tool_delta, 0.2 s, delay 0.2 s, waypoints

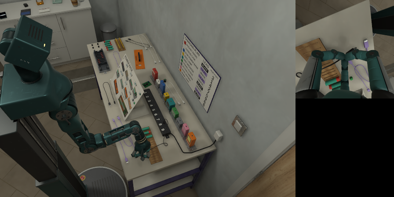R -35 1248 577, -15 98 -9, -86 -9 50, 0, tips 0 -8 136, 7 4 133, -7 4 137. Base. Camera 1298, 1 77 64, 100 -1 0

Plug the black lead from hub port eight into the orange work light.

R500500500500500499500t500509494i507504509m512493491 B500500500
